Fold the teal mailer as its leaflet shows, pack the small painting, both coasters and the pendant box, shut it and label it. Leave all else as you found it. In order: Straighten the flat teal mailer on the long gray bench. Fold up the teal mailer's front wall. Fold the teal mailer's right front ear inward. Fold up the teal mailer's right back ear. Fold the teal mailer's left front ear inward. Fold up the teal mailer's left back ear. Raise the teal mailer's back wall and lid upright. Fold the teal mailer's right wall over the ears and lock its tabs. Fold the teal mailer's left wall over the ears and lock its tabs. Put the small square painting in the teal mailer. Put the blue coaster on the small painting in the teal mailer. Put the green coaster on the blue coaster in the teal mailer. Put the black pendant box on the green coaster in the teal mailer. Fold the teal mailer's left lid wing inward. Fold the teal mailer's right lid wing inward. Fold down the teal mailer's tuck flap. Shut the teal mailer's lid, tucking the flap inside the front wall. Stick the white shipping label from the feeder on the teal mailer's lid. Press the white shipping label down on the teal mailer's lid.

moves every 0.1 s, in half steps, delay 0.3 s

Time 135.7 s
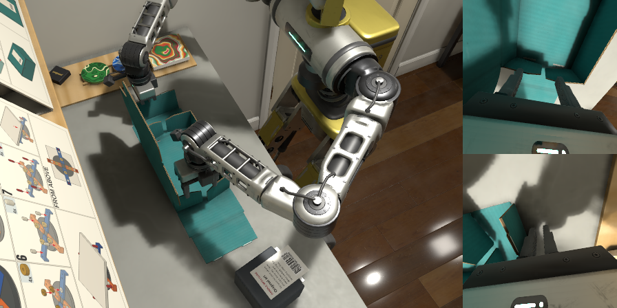C556 R442755467500600500453500588020e468686531 L489738385497600499588503547066e546680341

R501504492
R504504489
R505504488
R505502488
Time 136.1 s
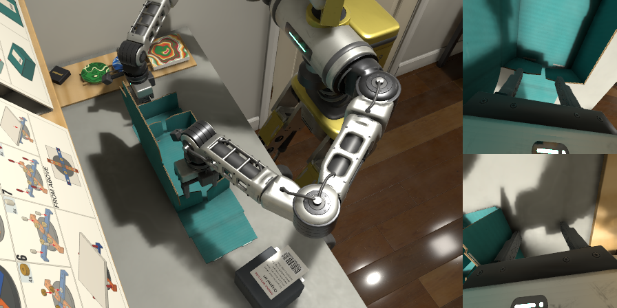C556 R440757469500600500453500588079e469686533 L489738385497600499588503547066e546680341

R505494488
R505484488
R505474485
R508466482
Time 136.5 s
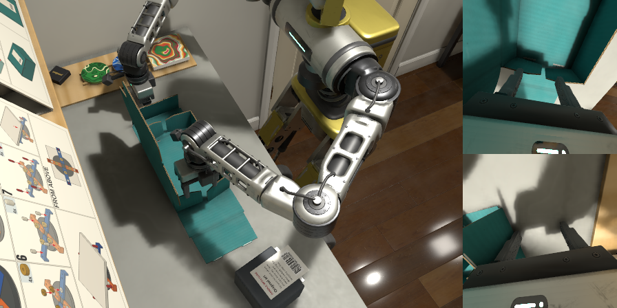C556 R441757468500600500453500588078e469687533 L489738385497600499588503547066e546680341

R510458475
R513454470e491480487
R518454460e490480482
R522460455e490486479
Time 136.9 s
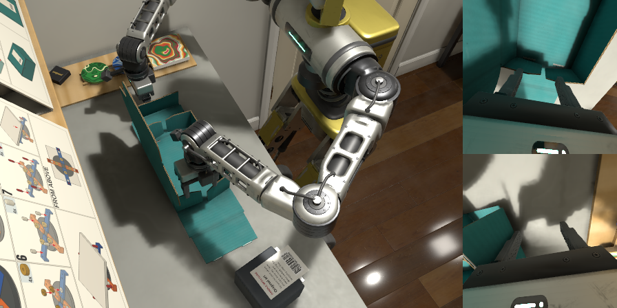C556 R441750467500600501453499588078e468685533 L489738385498600499588503547067e546680341

R523470453
R523480453
R523486453
R520488456497502500500
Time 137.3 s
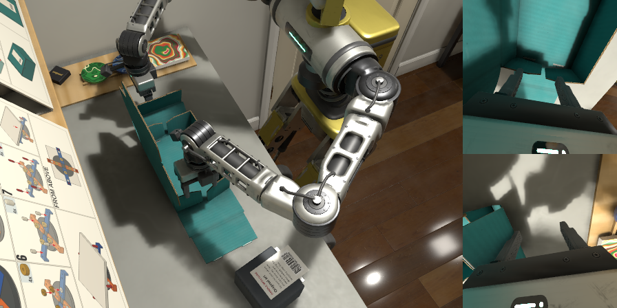C556 R445740461500600500453500588078e466681530 L488738385498600499588503547066e546680341

R514486467480502501500
R507482478462502502500
R509490479456504504500
R513500470455506510494
